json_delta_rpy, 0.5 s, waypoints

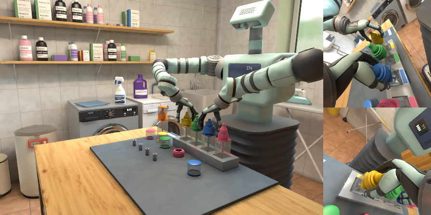R 322 -119 1008, 0 1 -100, -96 27 1, 61, tips 13 2 105, 18 76 105, 4 76 105. L 317 43 1008, -1 2 -100, -40 92 2, 60, tips 13 -3 105, 18 -76 105, 3 -76 105. Base. Camera 979 761 1284, -50 -84 -19, -86 51 0

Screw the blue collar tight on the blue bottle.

{"right": {"position": {"x": 1.2, "y": 0.1, "z": 0.0}, "rotation": {"roll": -0.5, "pitch": -0.2, "yaw": 29.5}, "grip": 0.57, "thumb": {"thumb_x": 0.0, "thumb_y": 9.2, "thumb_z": 0.0}, "index": {"index_x": -0.1, "index_y": -8.8, "index_z": 0.0}, "middle": {"middle_x": 0.0, "middle_y": -8.5, "middle_z": 0.0}}, "left": {"position": {"x": 2.2, "y": -1.6, "z": 1.6}, "rotation": {"roll": -0.9, "pitch": -0.5, "yaw": 28.0}, "grip": 0.57, "thumb": {"thumb_x": 0.0, "thumb_y": -8.2, "thumb_z": 0.0}, "index": {"index_x": 0.0, "index_y": 9.0, "index_z": 0.0}, "middle": {"middle_x": 0.0, "middle_y": 8.7, "middle_z": -0.1}}, "base": {"forward": -0.1, "left": 0.0, "turn_left": 0.0}}
